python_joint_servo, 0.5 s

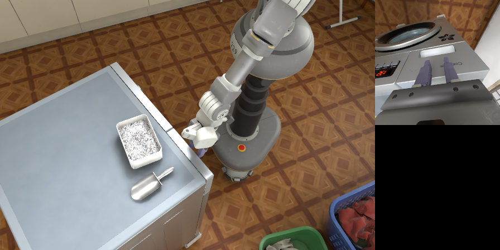R joints -54 57 -22 96 37 20 -5, 487 329 98, 23 6 -97, -25 97 0, 32. Torso joints 250. Camera 719 739 1021, -22 -47 -85, -92 39 2
arm.servo_j([-0.937, 1.000, -0.385, 1.676, 0.641, 0.354, -0.087])
arm.gripper.move(0.032)
torso.move(0.250)

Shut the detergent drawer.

arm.servo_j([-1.056, 0.783, -0.412, 1.964, 0.631, 0.271, -0.063])
arm.gripper.move(0.085)
